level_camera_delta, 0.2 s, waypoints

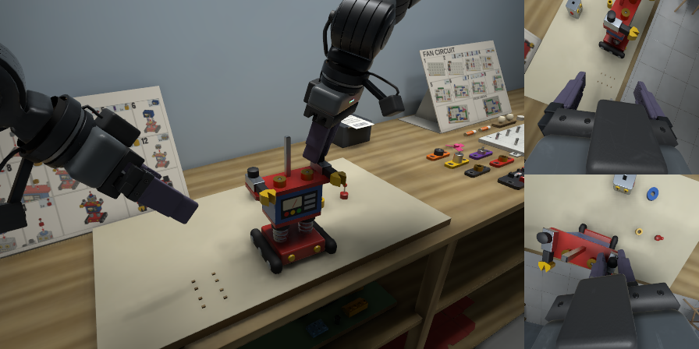R 86 230 512, -23 96 18, 60 0 80, 23. L -132 204 341, 48 77 41, 65 0 -76, 90. Base. Camera 430, -2 47 88, 100 4 0

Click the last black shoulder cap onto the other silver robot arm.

R500499500500500500510 L500500500 B500500500
